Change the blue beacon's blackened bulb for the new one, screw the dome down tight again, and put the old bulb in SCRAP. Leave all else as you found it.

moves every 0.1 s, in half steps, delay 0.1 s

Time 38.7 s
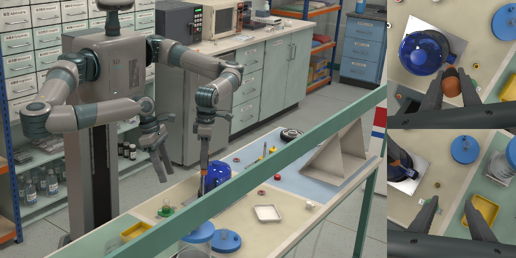C521 R482702646532594489469500405056e380643626 L514705676501600500501500400029e539640757

L500508502498390500500e496522496
hold
hold
hold
hold
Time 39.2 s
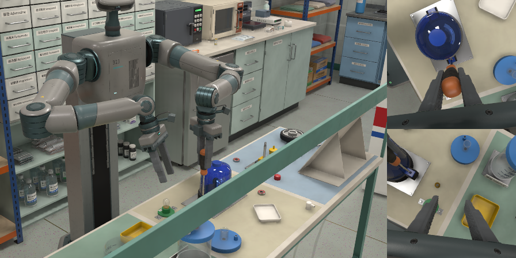C521 R482702646532594489469500405056e380644626 L514705676501600500563500422029e539642757

hold
L500494502
L500484502498506500500
L500482502500546500500
L500482502500592500500
L498488504500630500500
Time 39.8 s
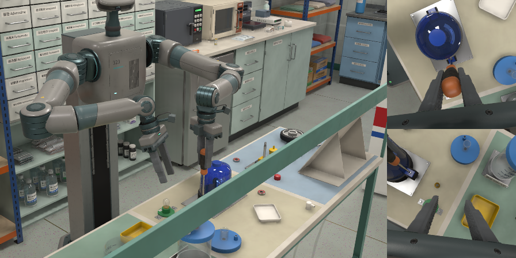C521 R482703646532594489469500405056e380644626 L515704676500600500560500420029e539642757

L498494504500648500500
L500498504500656500500
L500498504500658500500
L500498504500658500500
L498496504500658500500
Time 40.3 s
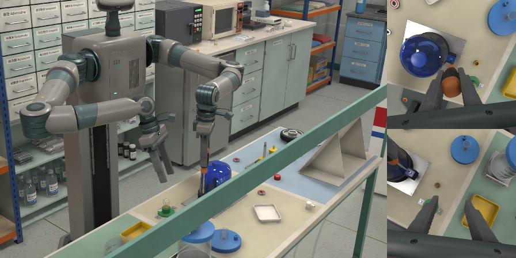C521 R482702646532594489469500405056e380644625 L515703676500600500470500404029e539639757

L498498502500658500500
L498498502500658500500
L500498502500660500500
L500498504500660500500
L500498504500660500500
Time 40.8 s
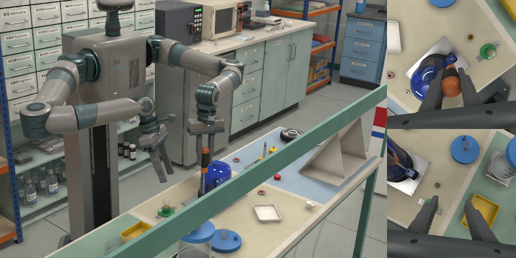C521 R482702646532594489469500405056e380644625 L514703676500600500402500479029e540637757

L498498504500658500500
L498496504500658500500
L498496504500658500500
L500496504500658500500
L500498502500660500500
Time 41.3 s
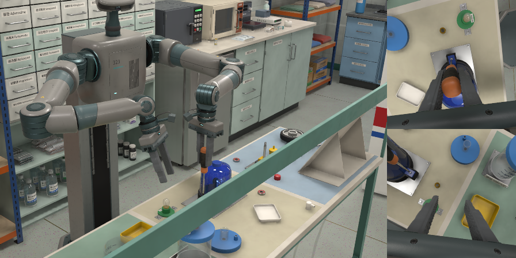C521 R482703646532594489469500405056e380644626 L514703676500600500435500576029e540636758

L500498502500660498500
L500498502500660498500
L500498502502656498500
L500498504502636500500
L500498504502612500500
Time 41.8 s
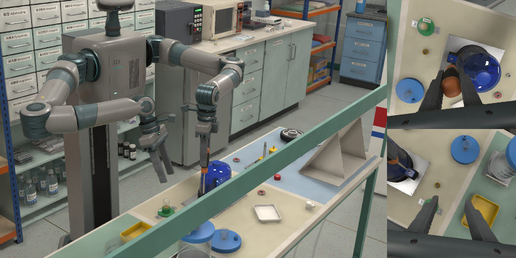C521 R482703646532594489469500405056e380644626 L515703676501600499535500594029e540635758

L498506504500574500500
L498514504500536500500
L498518504500490500500
L500514502500450500500
L500508502498408500500
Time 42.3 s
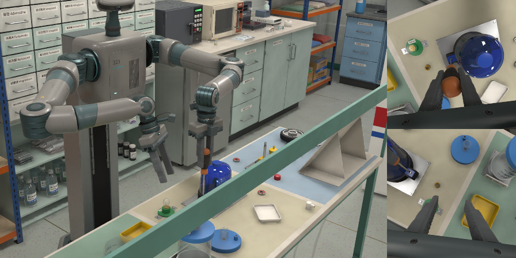C521 R482703646532594489469500405056e380644625 L514705676500600500574500567029e540636758

L500506502498376498500
L500506502498356498500
L500506502498346500500
L502506502498342500500
L502506502498340500500
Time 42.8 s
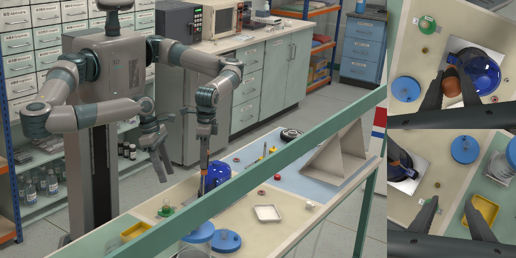C521 R482702646532594489469500405056e380644626 L514705676500600500507500600029e539637757

L502506502498338500500
L500506502498338498500
L500506502498338498500
L500506502498340498500
L500506504498340498500
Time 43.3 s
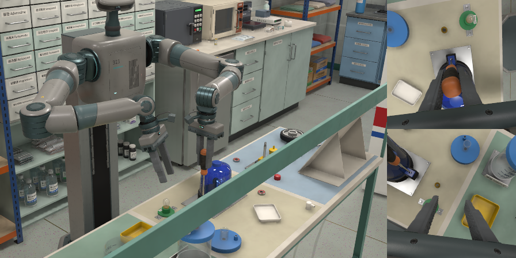C521 R482703646532594489469500405056e380644626 L514705676500600500416500554029e539638757

L502506504498340498500
L502506504498340498500e498522500
L502506502498338500500
L502506502498338500500
L502506502498338500500
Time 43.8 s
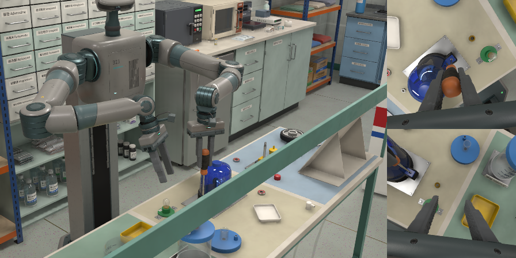C521 R482703646532594489469500405056e380644626 L514705676500600500412500453029e539640757

L500506502498340498500
L500506502498340498500
L500506502498340498500
L500506504498338500500
L502506504498346500500
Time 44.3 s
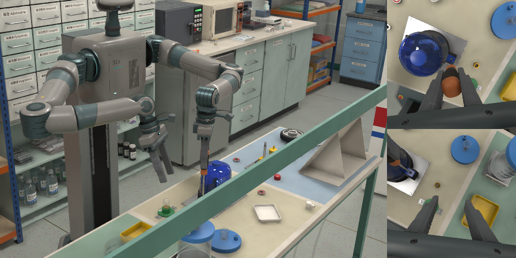C521 R482702646532594489469500405056e380644626 L514705676500600500498500400029e539642757

L502506502498386500500
hold
L500506502500470498500
hold
hold
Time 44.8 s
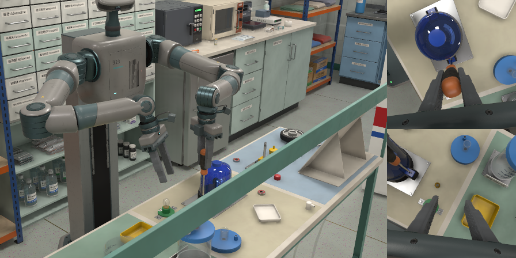C521 R482702646532594489469500405056e380644626 L515705676500600500563500422029e539644757

hold
hold
L500494504
L500484504498508500500
L500482504500546500500e504462502
L500482502500592500500
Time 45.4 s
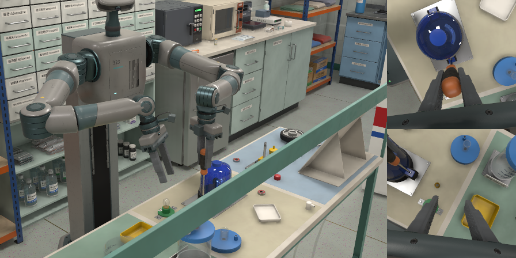C521 R482703646532594489469500405056e380644626 L515704676500600500563500422029e539644757

L500488504500630498500
L498494502500648500500
L498496502500656500500
L500498502500658500500
L500498504500658500500
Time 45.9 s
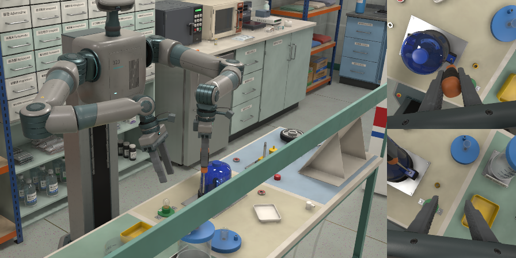C521 R482702646532594489469500405056e380644625 L515703676501600500481500402029e540638757

L498498504500658500500
L498496504500658500500
L498496504500660500500
L500496502500660500500
L500498504500660500500
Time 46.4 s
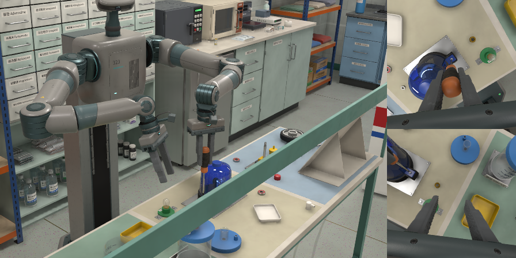C521 R482702646532594489469500405056e380644626 L515703676500600500405500469029e540636758

L500498502500658500500
L500498504500658500500
L498498504500658500500
L498498504500658498500
L498498502500660498500
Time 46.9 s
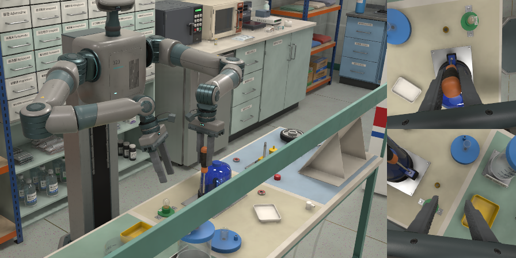C521 R482703646532594489469500405056e380644626 L515703676500600500427500568029e540635758

L500498502502660498500
L500498502502660500500
L500498504502658500500
L500496504502654500500
L500496504500636500500
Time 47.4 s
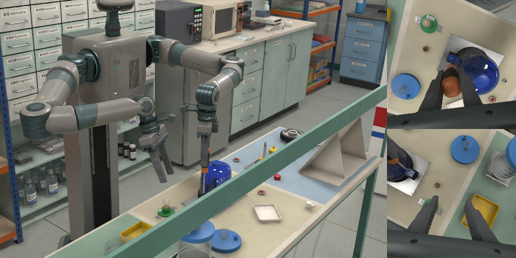C521 R482703646532594489469500405056e380644625 L515703676501600500525500597029e540635758

L498498504500612500500
L498506504500574500500
L498514504500536500500
L500518502500492500500
L500514502500452500500
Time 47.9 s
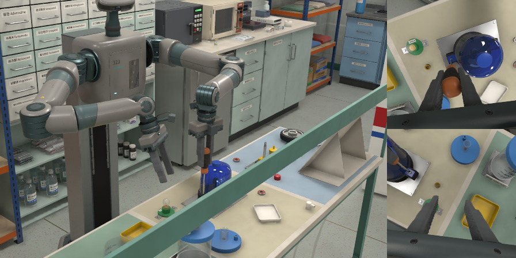C521 R482703646532594489469500405056e380644625 L515704676500600500575500566029e540635758

L500508502500410498500
L500506504498376498500
L500506504498354498500
L502506504498344500500
L502506502498342500500
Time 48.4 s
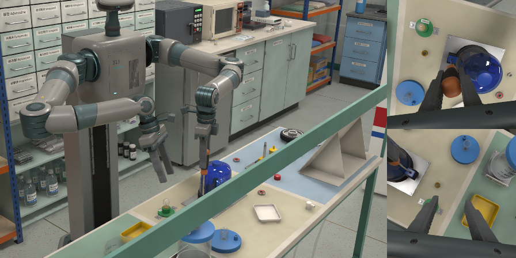C521 R482702646532594489469500405056e380644626 L514705676500600500517500598029e540636758

L502506502498340500500
L500506502498340498500
L500506502498340498500
L500506502498340498500
L502506504498340500500
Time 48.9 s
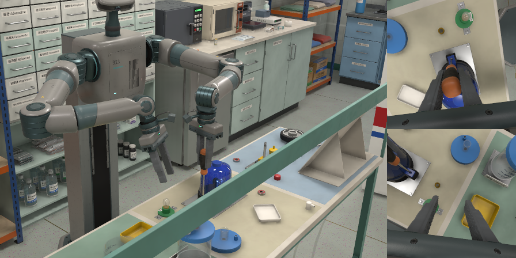C521 R482703646532594489469500405056e380644626 L514705676500600500423500563029e540637757

L502506504498338500500
L502506504498338500500
L500506502500338498500
L500506502500340498500
L500506502500340498500
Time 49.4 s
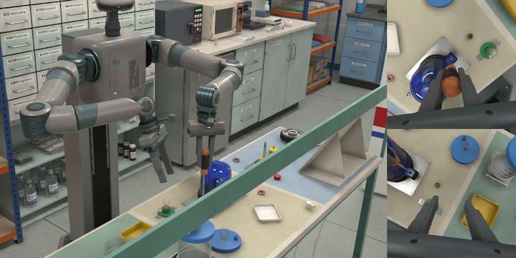C521 R482702646532594489469500405056e380644626 L514705676500600500407500462029e540638758

L500506504498340498500
L500506504498340498500
L502506504498340498500
L502506502498338500500
L502506502498338500500e496526498
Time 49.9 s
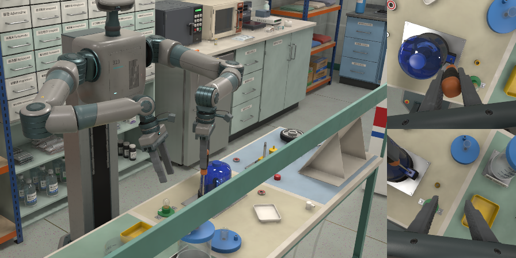C521 R482702646532594489469500405056e380644625 L514705676500600500487500401029e539639757

L502506502498346500500
L500506502500386498500
hold
hold
hold
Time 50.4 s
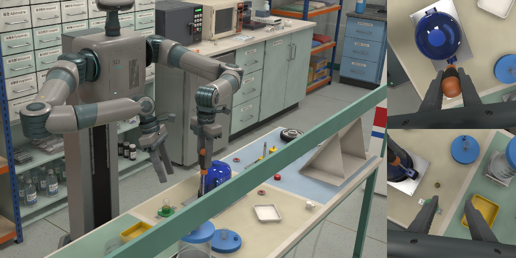C521 R482702646532594489469500405056e380644626 L514705676500600500562500422029e539642757

L502506504
L502506504498498500500
hold
hold
L500494504
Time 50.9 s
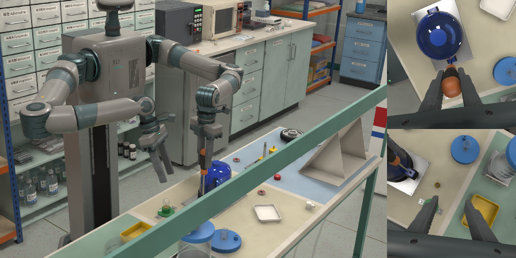C521 R482702646532594489469500405056e380644626 L515705676500600500564500423029e539642757

L500482502500506498500
L500480502500546498500
L500480502500592498500
L496488504500632500500
L498494504500650500500
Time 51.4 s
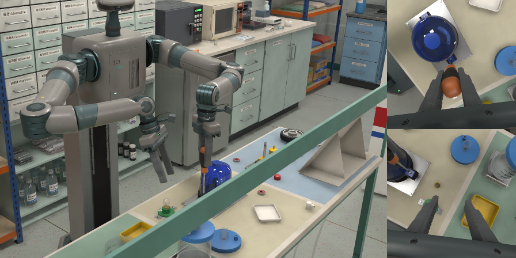C521 R482703646532594489469500405056e380644625 L515703676501600500541500409029e539641757

L498498504500656500500
L500498504500656500500
L500498504500658500500
L500496504500658500500
L498498504500658500500
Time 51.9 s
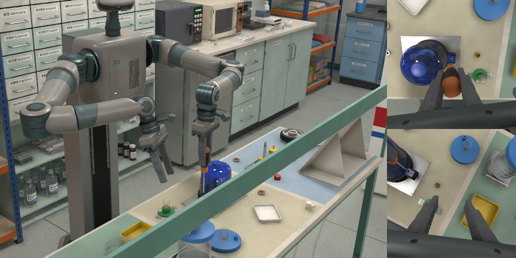C521 R482703646532594489469500405056e380644625 L515702676500600500442500419029e540639758

L498498502500658500500
L498498502500658500500
L500498502500660500500
L500498504500660500500
L500498504500660500500
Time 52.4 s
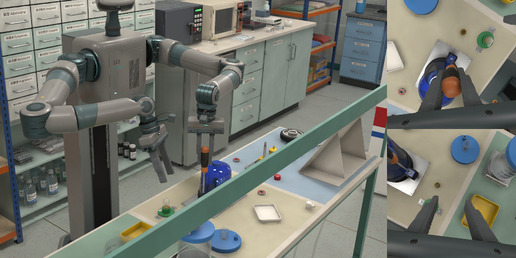C521 R482703646532594489469500405056e380644625 L514702676500600500401500511029e540637758

L500496504500658500500
L500496504500658498500
L500496504500658498500
L498498502500660498500
L498498502502660500500
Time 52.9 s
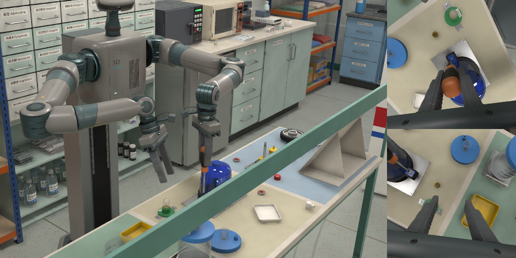C521 R482703646532594489469500405056e380644626 L515702676501600499462501592029e540636758

L498498502502660500500
L500498502502654500500
L500498502500636500500
L500498504500612500500
L500506504500574500500
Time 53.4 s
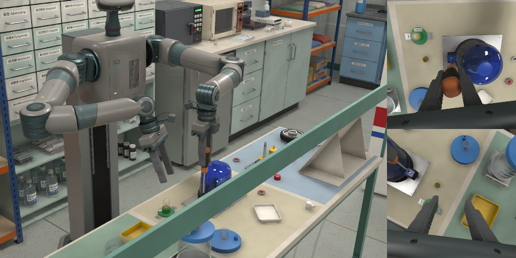C521 R482703646532594489469500405056e380644626 L515702676500600500558500581029e540635758

L500514504500536500500
L498518504500490500500
L498514502500452500500
L500508504500410498500
L500506504500378498500
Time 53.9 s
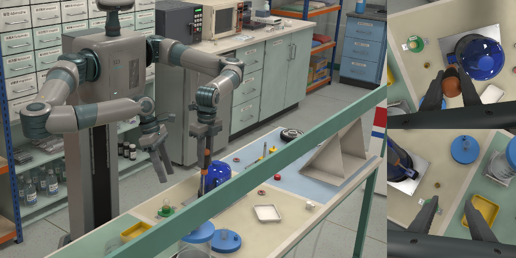C521 R482702646532594489469500405056e380644626 L515705676500600500565500576029e540636758

L500506504498356498500
L500504504498344500500
L502504504498340500500
L502504504498340500500
L500504502498340500500
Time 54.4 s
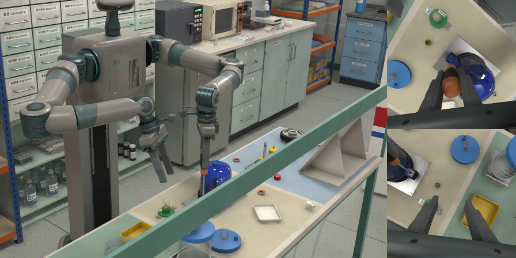C521 R482703646532594489469500405056e380644626 L514705676500600500476500597029e540637758

L500504502500340498500
L500504502500338498500
L500504504498338498500
L500504504498338498500
L500504504498340498500
